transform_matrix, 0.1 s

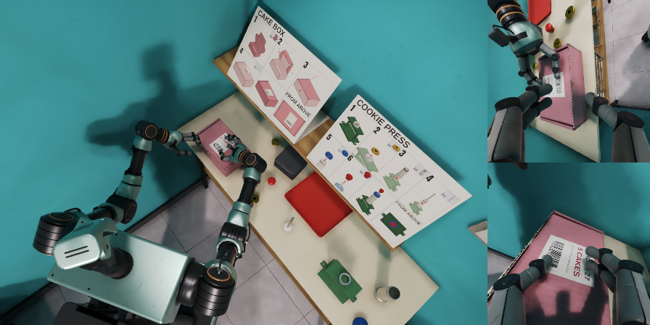R 684 -32 924, 41 74 -52, 90 -25 35, 49, tips 0 -33 146, 12 33 147, -12 33 147. L 598 79 985, 27 -62 -74, -59 49 -63, 49, tips 0 34 146, 12 -32 147, -12 -33 147. Base. Camera 45 -314 2238, 40 12 -91, 32 -95 2
right matrix: -0.130 0.901 0.413 0.684 0.618 -0.253 0.745 -0.032 0.776 0.352 -0.524 0.924; gripper: 0.049; thumb: 0.000 -0.033 0.146; index: 0.012 0.033 0.147; middle: -0.012 0.033 0.147
left matrix: -0.757 -0.594 0.271 0.598 -0.610 0.495 -0.619 0.079 0.234 -0.634 -0.737 0.985; gripper: 0.049; thumb: 0.000 0.034 0.146; index: 0.012 -0.032 0.147; middle: -0.012 -0.033 0.147
base: 0.000 0.000 0.000

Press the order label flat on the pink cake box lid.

right matrix: -0.120 0.896 0.427 0.690 0.626 -0.265 0.733 -0.036 0.770 0.355 -0.530 0.928; gripper: 0.051; thumb: 0.000 -0.035 0.146
left matrix: -0.757 -0.595 0.271 0.599 -0.610 0.495 -0.619 0.079 0.234 -0.633 -0.738 0.984; index: 0.012 -0.033 0.147
